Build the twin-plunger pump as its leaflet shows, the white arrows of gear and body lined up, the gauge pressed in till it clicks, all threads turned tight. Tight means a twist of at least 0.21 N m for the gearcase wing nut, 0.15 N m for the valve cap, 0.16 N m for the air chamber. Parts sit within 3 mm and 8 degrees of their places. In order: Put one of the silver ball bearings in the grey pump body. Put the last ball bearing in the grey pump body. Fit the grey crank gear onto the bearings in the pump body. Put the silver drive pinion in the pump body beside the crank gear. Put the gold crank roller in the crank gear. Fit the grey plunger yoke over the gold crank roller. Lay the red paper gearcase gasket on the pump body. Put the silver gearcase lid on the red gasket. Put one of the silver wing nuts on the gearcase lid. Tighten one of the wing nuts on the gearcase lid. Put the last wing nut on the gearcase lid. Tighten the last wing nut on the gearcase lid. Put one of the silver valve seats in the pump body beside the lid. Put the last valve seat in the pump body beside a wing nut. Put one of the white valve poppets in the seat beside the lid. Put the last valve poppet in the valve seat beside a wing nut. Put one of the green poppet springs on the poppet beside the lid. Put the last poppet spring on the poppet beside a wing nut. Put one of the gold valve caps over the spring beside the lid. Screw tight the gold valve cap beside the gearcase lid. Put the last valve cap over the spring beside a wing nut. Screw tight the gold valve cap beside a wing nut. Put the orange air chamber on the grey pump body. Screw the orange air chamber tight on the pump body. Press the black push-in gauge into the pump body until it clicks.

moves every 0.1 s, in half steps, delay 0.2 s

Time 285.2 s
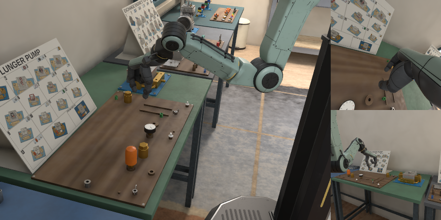C529 R485632517499600504423497563022t520527649i520584650m508553590r487549580e590609516

R502504409496434500500
R503504411497434499500
R502504414497434499500
R502504416497434499500
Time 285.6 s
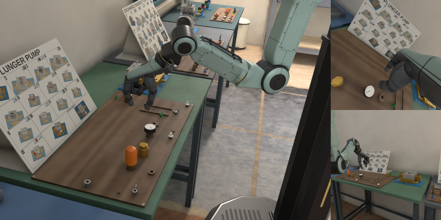C529 R485633499499600502403498525022t520527649i520584650m508553590r487549580e593609516

R503502418497434499500
R502502416497434499500
R502504414497434499500
R502502414497436499500
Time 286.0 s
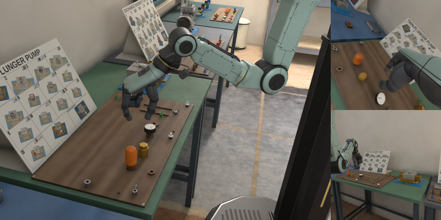C529 R486633481499600502403500476022t520527649i520584650m508553590r487549580e591609515

R501502412497436499500
R503504407497434499500
R503506401497434499500
R503508394497436499500
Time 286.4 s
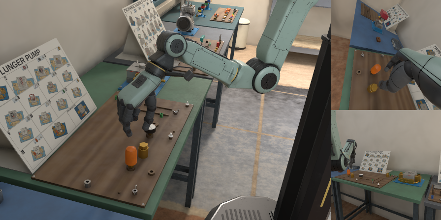C529 R486634459499600501430501429022t520527649i520584650m508553590r487549580e579606510

R502516392497440499500
R503532401497448499500
R502546420497462499500
R502554448497480499500
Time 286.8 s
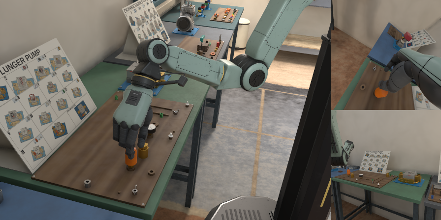C529 R487637437500600501470501405022t520528649i520584650m508553590r487549580e566599501

R502554471498494501500
R502546489
R501532497
hold
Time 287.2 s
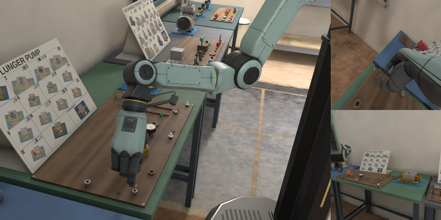C529 R487649427501600501483501402022t520528649i520584650m508553590r487549580e563597497

R500504500
hold
hold
R503508501i500501500
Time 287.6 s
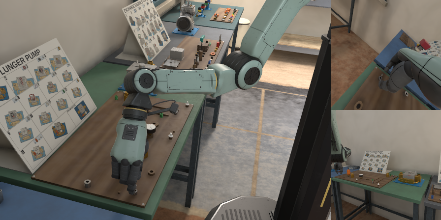C529 R487651426500600500482500402022t520528649i520584650m508553590r487549580e563597497

R503514501
R501518502
R500518500
R500514500
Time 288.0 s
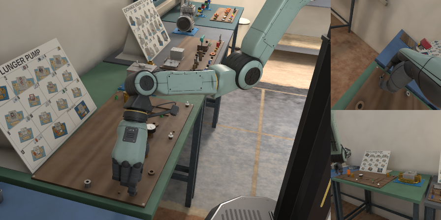C529 R488654427500600500482500402022t520527649i520585650m508553590r487549580e564598498

R500510500
hold
hold
hold
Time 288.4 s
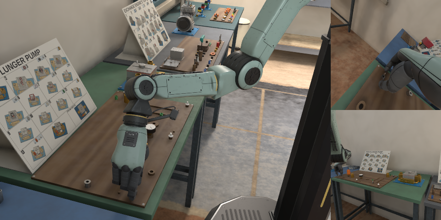C529 R488657427500600500482500402022t520527649i520585650m508553590r487549580e564598498

Rt500504500i500496500
Rt500505500i500494500
Rt500505500
Rt500505500i501494500
Rt500499500i501497500
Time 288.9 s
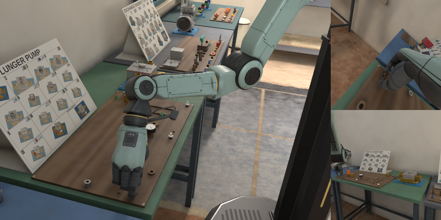C529 R488656427500600500482500402016t520532649i520581650m508553590r487549580e564598498

Rt500503499i501495499m500500499r500500499
Rt501508498i501492498m500500496r500500497
Rt501513497i501489497r500500496
Ri501490497m500500496
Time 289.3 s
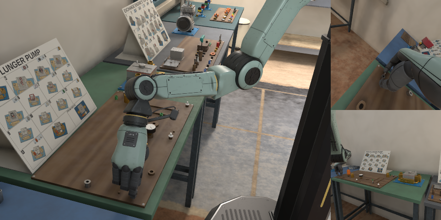C529 R488656427500600500482500402015t520532649i521578650m508553589r487549579e564598498

Rt501512497i501489497m500500496r500500497
R500496500m500500496r500500497
R500490500m500500496r500500497
R500484500m500500496r500501497
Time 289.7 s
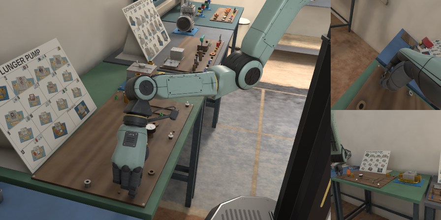C529 R488656427500600500482500402013t520533648i520578650m508553583r487549574e564598498

R500478500m500500496r500501497
R500480500
Rm500501497r500501497
hold
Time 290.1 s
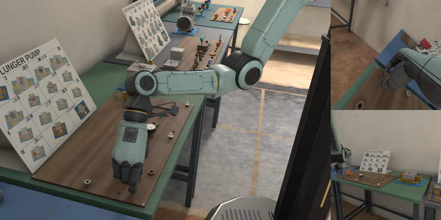C529 R488652427500600500482500402013t520533648i520578650m509553578r487550571e564598498

hold
Rr500501498
R500490500
R501474502
R500456506
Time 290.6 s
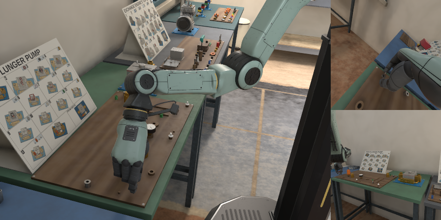C529 R488652427500600500482500402013t520533648i520578650m509554576r487551568e564598498

R500442513
R500432528500502500500
R499426549499506498500
R499436577501510497500
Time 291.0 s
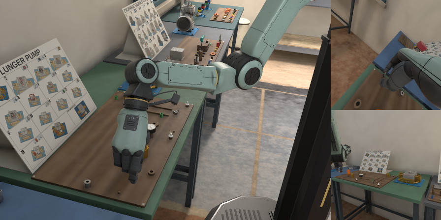C529 R488641429500600500482500402013t520533648i520578650m509554576r487551567e564598499

R500456603501514497500
R499478618502518499500
R499492622502522499500
R500498624501524497500
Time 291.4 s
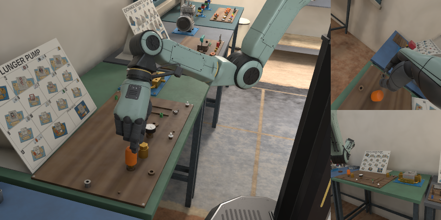C529 R488629447500600500473499404013t520533648i520578650m509554576r487551567e568601507

R500502624501526497500
R500502624502526499500
R500502626502528499500
R500500624502530499500
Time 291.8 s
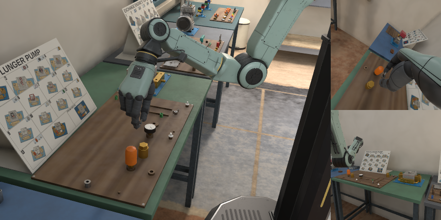C529 R488628474500600499456499410013t520533648i520578650m509554576r487551567e576605517

R500500624502530499500
R500502624502530499500
R498502625504530499500
R500502624504532499500
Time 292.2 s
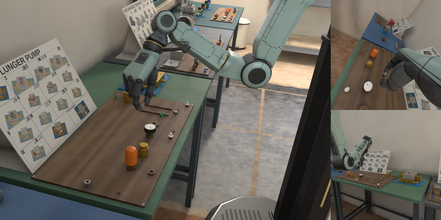C529 R488628501500600499437499422013t520533648i520578650m509554576r487551567e582607523

R500502624502532499500
R500502624502530499500
R500500624502530499500
R500500626502528499500
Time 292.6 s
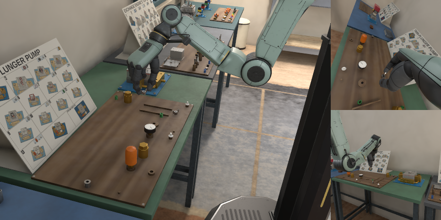C529 R488628528500600499421499439013t520533648i520578650m509554576r487551567e583607529

R500500626502528499500
R498500625502526499500
R500500624504524499500
R500502624504522499500
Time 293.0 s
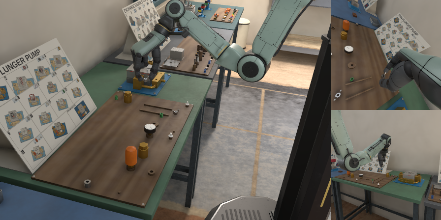C529 R488628551500600499411499455013t520533648i520578650m509554576r487551567e582606534

R500502624502522499500
R500502620503518501500
R499504611503512501500
R498512592502508499500
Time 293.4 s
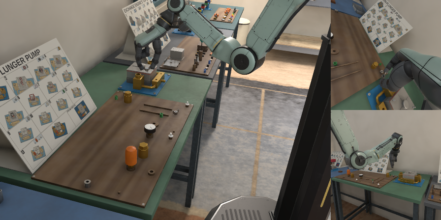C529 R488628578500600499405500470013t520533648i520578650m509554576r487551567e578603543

R500520573
R501528549
R500530522
R500524504
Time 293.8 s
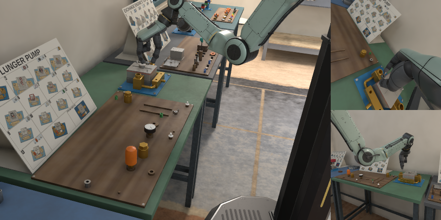C529 R488631599500600499403500476013t520533648i520578650m509554576r487551567e574599553

hold
hold
hold
hold
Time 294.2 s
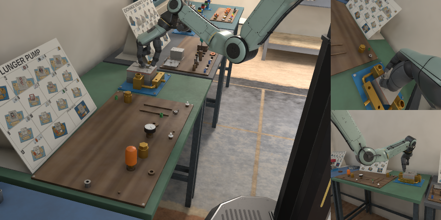C529 R488636601500600500403500476013t520533648i520578650m509554576r487551567e574599554

R500502500
R502504499
R502504499
R500506500
R500506500
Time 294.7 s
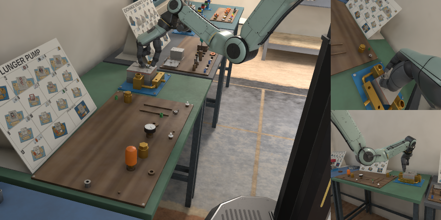C529 R488636601500600500403500476013t520533648i520578650m509554576r487551567e574599554

R500506500
R500506500
R500506500
R500506500
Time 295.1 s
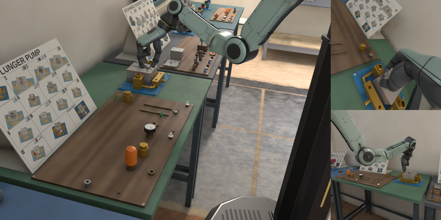C529 R488638602500600500403500476013t520533648i520578650m509554576r487551567e575599554

R500508500
R500510500
R500508500
R501506497
